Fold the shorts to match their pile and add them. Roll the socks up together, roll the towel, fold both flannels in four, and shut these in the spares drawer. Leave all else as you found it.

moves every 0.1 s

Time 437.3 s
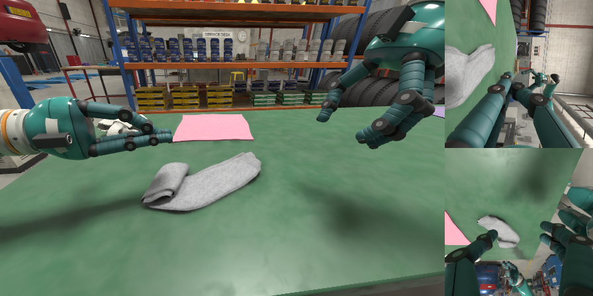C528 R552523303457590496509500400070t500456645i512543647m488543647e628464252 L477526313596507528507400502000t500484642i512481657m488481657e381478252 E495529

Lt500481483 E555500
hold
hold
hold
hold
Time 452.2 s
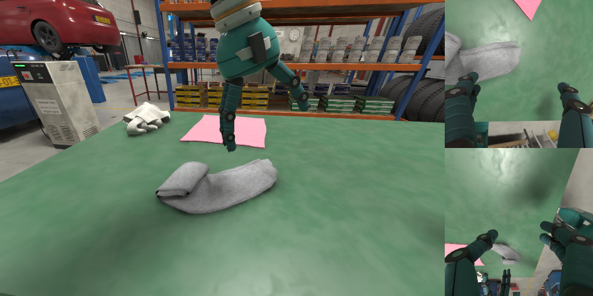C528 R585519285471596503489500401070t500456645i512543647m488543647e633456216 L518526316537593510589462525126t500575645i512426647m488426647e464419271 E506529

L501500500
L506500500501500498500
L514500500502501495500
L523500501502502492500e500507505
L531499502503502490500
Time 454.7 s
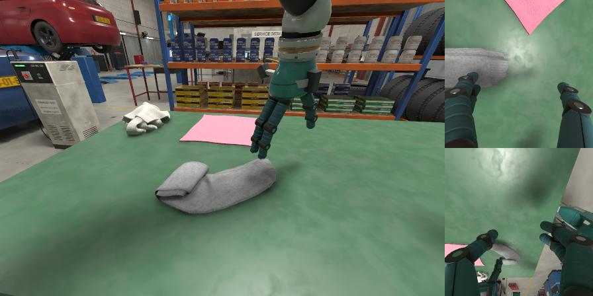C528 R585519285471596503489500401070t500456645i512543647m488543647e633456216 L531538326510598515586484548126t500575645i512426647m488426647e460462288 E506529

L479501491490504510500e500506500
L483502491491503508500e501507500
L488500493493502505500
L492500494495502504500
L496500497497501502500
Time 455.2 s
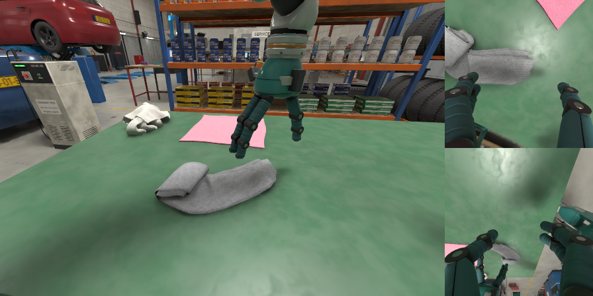C528 R585519285471596503489500401070t500456645i512543647m488543647e633456216 L522539322497600499590503544126t500575645i512426647m488426647e459465288 E506529

L499500499
hold
hold
L500502500t500494500i500505500m500505500
L500504500t500487500i500512500m500512500
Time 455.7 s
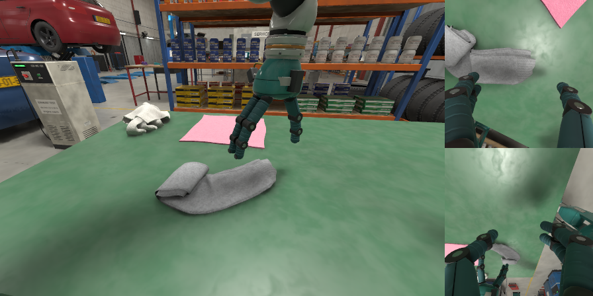C528 R585519285471596503489500401070t500456645i512543647m488543647e633456216 L522539321497600498590504543126t500572646i512429647m488429647e459465288 E506529

L500505501m500512500
L499505501t500490500i500511500m500511500
L499506500t500493500i500511500m500511500
L499506500t500495500i500511500m500511500
L500506501t500495500i500511500m500511500
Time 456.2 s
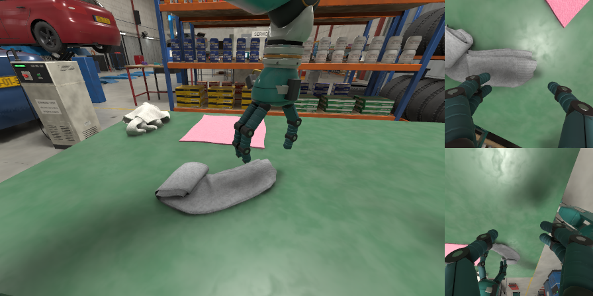C528 R585519285471596503489500401070t500456645i512543647m488543647e633456216 L522542322497600498590504543093t500558646i512447647m488447647e459467288 E506529

L500506501t500494500i500511500m500511500
L500507500t500493500i500511500m500511500
L499507500t500492500i500504500m500504500
L499507501t500491500i500504500m500505500
L500507501t500491500i500503500
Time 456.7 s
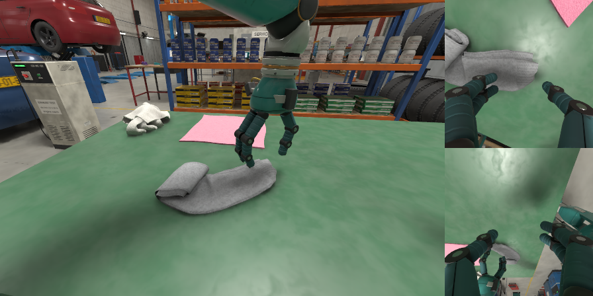C528 R585519285471596503489500401070t500456645i512543647m488543647e633456216 L522546322497600498590504543073t500547646i512457647m488458647e460469288 E506529

L500508500t500501500i500502500m500502500
L500508500500501501500t500494500i500509499m500509499
L500507500t500497500i500502500m500501500
L500507500500500500500t500492499i500505499m500505499
L500507500t500498499i500498500m500497500
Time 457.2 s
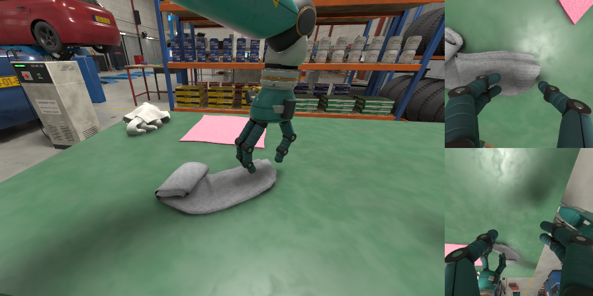C528 R585519285471596503489500401070t500456645i512543647m488543647e633456216 L521550322496600498590504543060t500540645i512463646m488463646e461472288 E506529

L500507500i500498500
L500507499t500501500
L500507499
L500506500
L500506501
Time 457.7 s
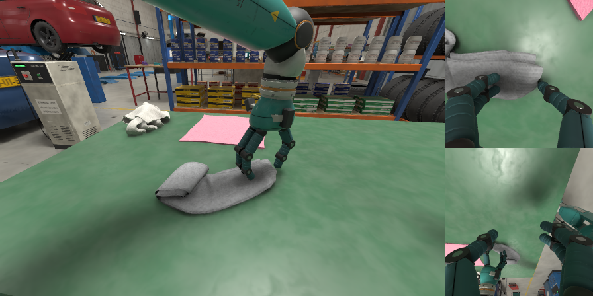C528 R585519285471596503489500401070t500456645i512543647m488543647e633456216 L522554322496600498590504543063t500541645i512461647m488461646e462474287 E506529

L500506501
L500505500
L500505500
L500505500
hold
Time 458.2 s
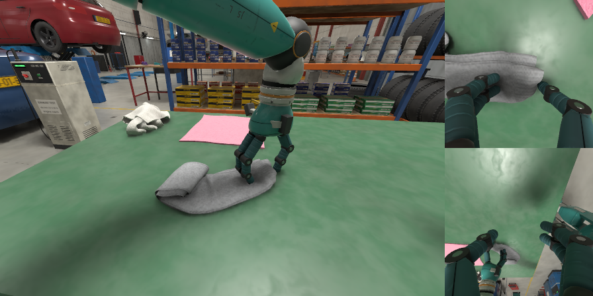C528 R585519285471596503489500401070t500456645i512543647m488543647e633456216 L522556322496600498590504543063t500541645i512460647m488461646e462476287 E506529

hold
Lm500499500
Li500499500
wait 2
L499501499t500495500i500505500m500505500
L498501499
L497501499t500495500
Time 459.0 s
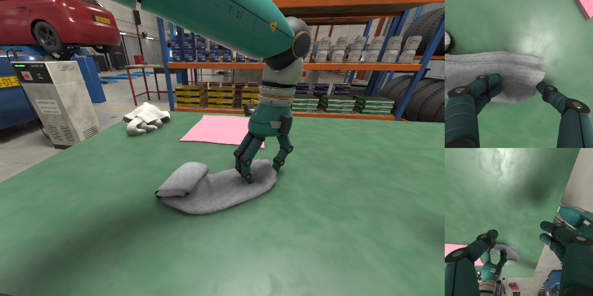C528 R585519285471596503489500401070t500456645i512543647m488543647e633456216 L521556322496600498590505543056t500537645i512463646m488463646e462476287 E506529

L497501498t500495500i500505500m500505500
Lt500495500i500505500m500505500
L498501499t500495500i500505500m500505500
L497501499t500495500i500505500m500505500
L497501499t500495500i500505500
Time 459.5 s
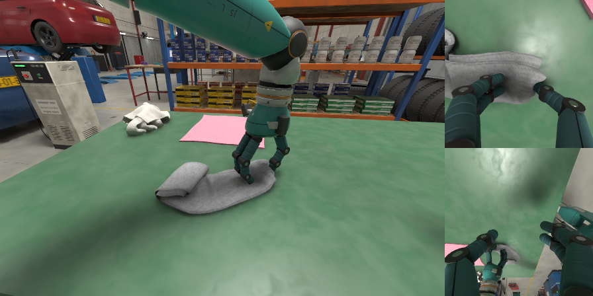C528 R585519285471596503489500401070t500456645i512543647m488543647e633456216 L520556321496600498590505543044t500531645i512469646m488469646e460475288 E506529

L498501499t500495500i500504500m500504500
L498501499t500495500i500504500m500504500
L498501499t500495500i500504500m500504500
L497501499t500495500i500504500m500504500
L497501499t500495500i500504500m500504500
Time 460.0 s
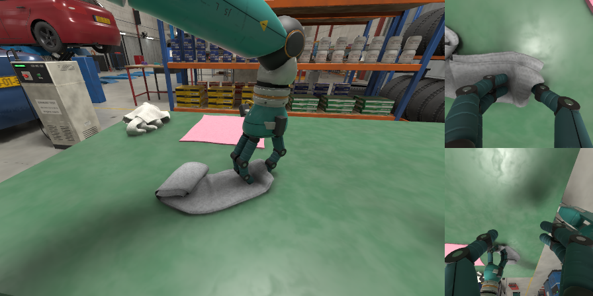C528 R585519285471596503489500401070t500456645i512543647m488543647e633456216 L518556321496600498590505543032t500523645i512474646m488475646e458475288 E506529

L498501499t500495500i500504500m500504500
L498501499t500495500i500504500m500504500
L498501499t500495500i500504501
L498501499t500495500i500504501m500503501
L497501498t500495500i500504501m500503501
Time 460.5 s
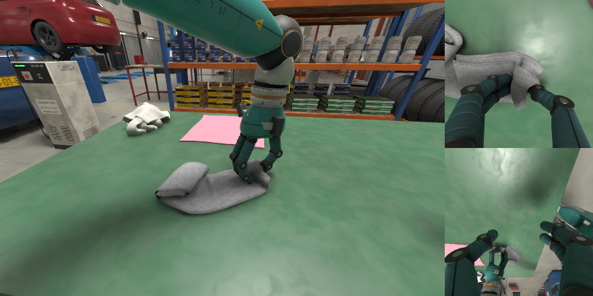C528 R585519285471596503489500401070t500456645i512543647m488543647e633456216 L517556320496600498590505543019t500516645i512480647m488479646e457474289 E506529

Lt500495500i500505500m500503501
L497502499t500495500i500505500m500504500
L497502499t500495500i500505500m500505500
L498502499t500495500i500505500
L499502499t500495500i500505500m500504500
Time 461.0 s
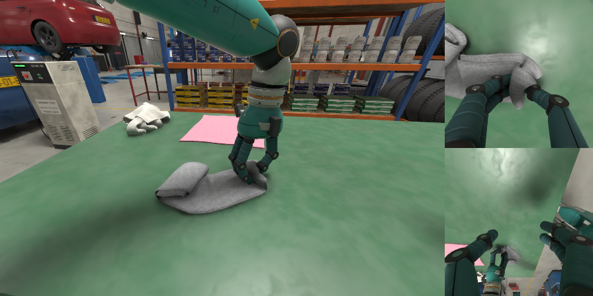C528 R585519285471596503489500401070t500456645i512543647m488543647e633456216 L516556319496600498590505543009t500511646i512485647m488485646e455474289 E506529

Lt500494499i500505500m500504500
Lt500493499i500505500m500505500
Lt500498499i500505500
Li500501500m500506500
Lt500492497i500505498m500504498
Lt500482492i500511495m500511495
Lt500475487i500518492m500516492
Lt500474486i500519492m500518492
Lt500475486
hold
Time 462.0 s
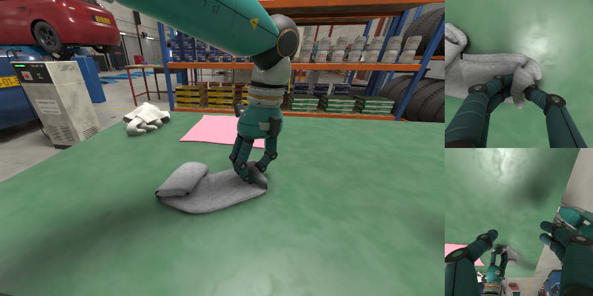C528 R585519285471596503489500401070t500456645i512543647m488543647e633456216 L516556319496600498590505543002t500508646i512488646m488488646e455474289 E506529

hold
hold
L498498499500501498500
L496493498501503497500
L495490499501503497500
L495488498501503497500
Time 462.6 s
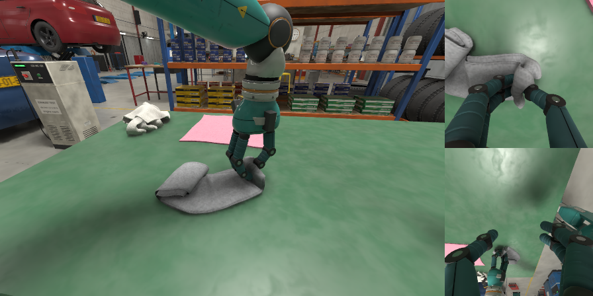C528 R585519285471596504489500401070t500456645i512543647m488543647e633456216 L514553319499600500592501540002t500508646i512488646m488488646e450471290 E506529

L495488498501504496500
L494489499501504496500
L493489499501504496500
L493489498501505496500
L492489498501505496500
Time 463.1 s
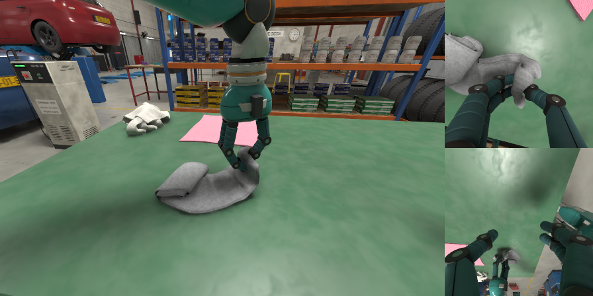C528 R585519285471596504489500401070t500456645i512543647m488543647e633456216 L511547318507600502595493531002t500508646i512488646m488488646e441467291 E506529

L491490497501505496500
L490490497501505495500
L489490497501505495500
L488490497501506494500
L487490496501506494500i500518492
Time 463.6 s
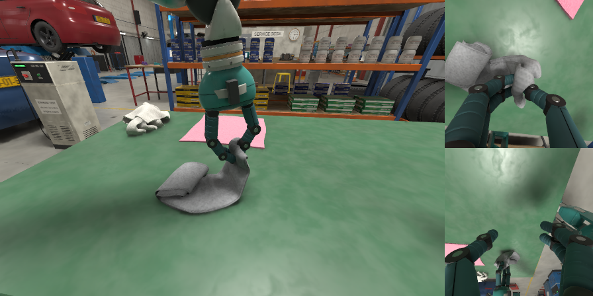C528 R585519285471596503489500401070t500456645i512543647m488543647e633456216 L505541316517598503596483521002t500508646i512488646m488489646e428464290 E506529

L486490496500506494500
L485490496500507493500
L484491497501507493500
L484491497501506494500
L484492497501506494500
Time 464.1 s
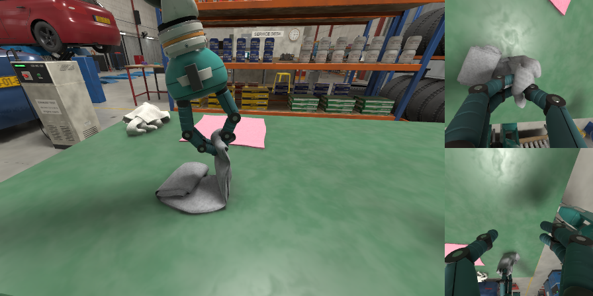C528 R585519285471596504489500401070t500456645i512543647m488543647e633456216 L497535314529596502595471509002t500508646i512488646m488489646e413463287 E506529

L484494498500506494500
L483496499500507493500
L484498500501507493500
L484501501500507492500
L485502502499507490500
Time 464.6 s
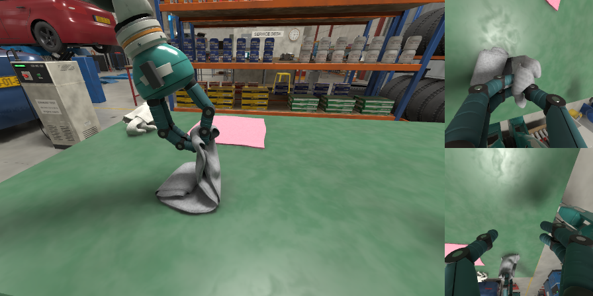C528 R585519285471596504489500401070t500456645i512543647m488543647e633456216 L488534314543590498590457497002t500508646i512489646m488489646e400465281 E506529

L484504502498508490500
L484506503498508490500
L484508503498507489500
L484508502499507489500
L485509502499508490500
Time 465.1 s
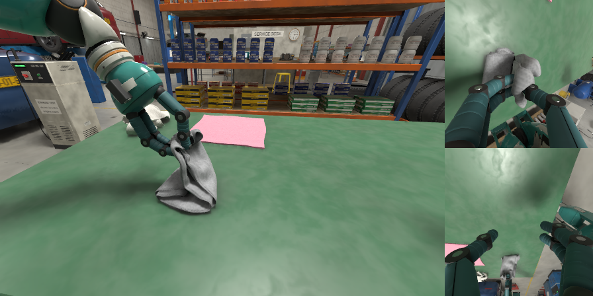C528 R585519285471596503489500401070t500456645i512543647m488543647e633456216 L480537315559580488579440486002t500508646i512489646m488489646e390474275 E506529

L486510502498508490500
L486510502498507490500
L487509503499507491500
L488509503499505492500
L489509502498503492500
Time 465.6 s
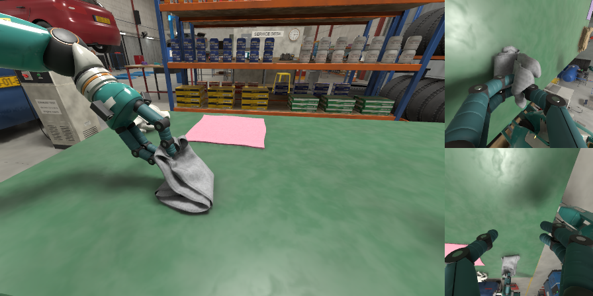C528 R585519285471596503489500401070t500456645i512543647m488543647e633456216 L473542316570569478565427480001t500508646i512489646m488489646e387484272 E506529

L489509502497502492500
L490508503498501493500
L491508503498500493500
L492508502498500493500
L492509502498501494500
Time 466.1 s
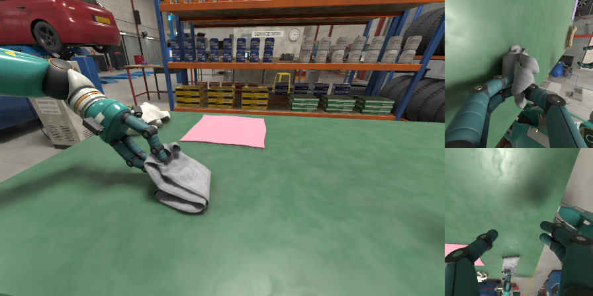C528 R585519285471596503489500401070t500456645i512543647m488543647e633456216 L468546318578557475554418482001t500508646i512489646m488489646e387491270 E506529

L493508503499501495500
L496505501499500497500
hold
hold
hold
hold
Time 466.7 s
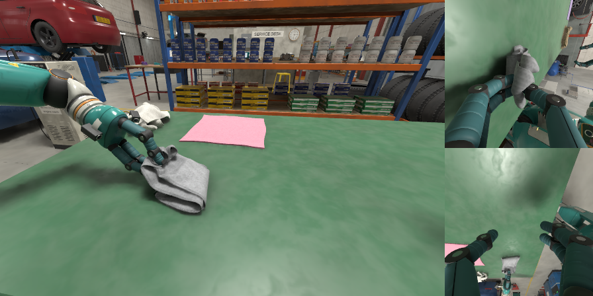C528 R585519285471596503489500401070t500456645i512543647m488543647e633456216 L466548318580554474551416483001t500508646i512489646m488489646e388494269 E506529

L498501502499501499500
L496502504499502497500
L495502505499502496500
L494503505498502496500
L493503505498502496500
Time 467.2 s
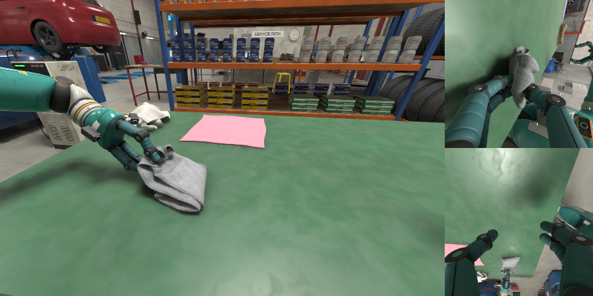C528 R585519285471596503489500401070t500456645i512543647m488543647e633456216 L463549320582549470546413483001t500508646i512489646m488489646e391497271 E506529

L493503505499503496500
L493502506499503496500
L494502505498502496500
L495502504498502497500
L495502504499502497500
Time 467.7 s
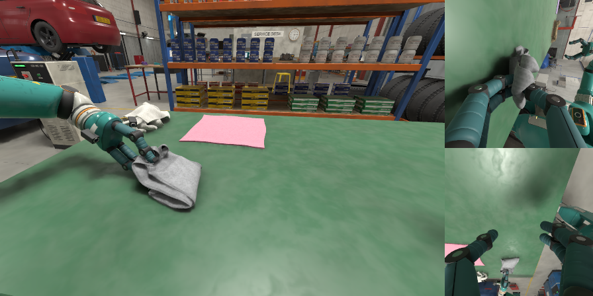C528 R585519285471596503489500401070t500456645i512543647m488543647e633456216 L460550323584542465539409484001t500508646i512489646m488489645e398500274 E506529

hold
hold
hold
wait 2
L499499500t500480488i500515494m500513495
L498498501t500496495i500502498m500501498
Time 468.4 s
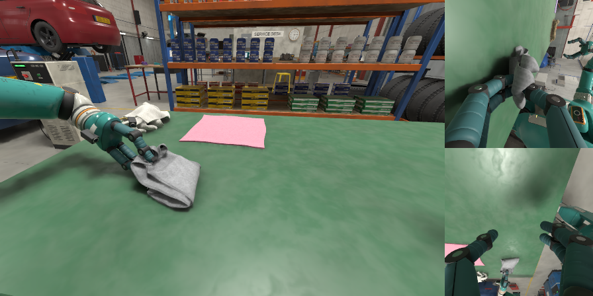C528 R585519285471596503489500401070t500456645i512543647m488543647e633456216 L459550323584541464538409484002t500508646i512489646m488489646e399501275 E506529

L497498501t500515499i500488500m500487501
L497498501t500521500i500482501m500482501
L497498501t500524501i500481501m500481502
L498497501t500514500i500489500m500490500
L497498501t500505500i500496500
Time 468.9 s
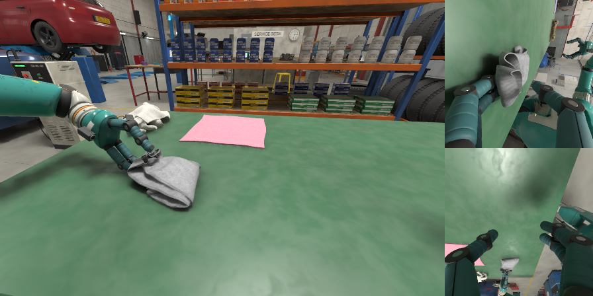C528 R585519285471596503489500401070t500456645i512543647m488543647e633456216 L458548324584541464538409484044t500531645i512470646m488470647e399500275 E506529

L497498502t500499500
Li500501500m500501500
hold
hold
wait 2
L494499502501500502500
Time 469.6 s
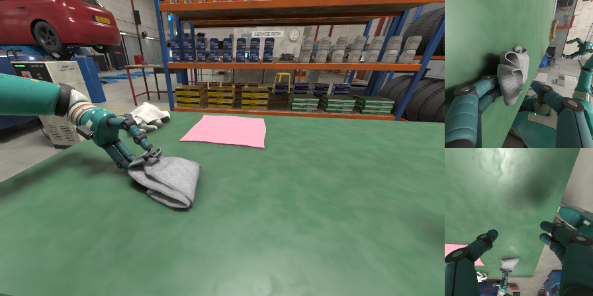C528 R585519285471596503489500401070t500456645i512543647m488543647e633456216 L457548324584541464538409484042t500530646i512471647m488471646e399500275 E506529

L488499505501500503500
L485498506502500504500
L485498506502500505500
L486497506502500505500
L488497505502500505500
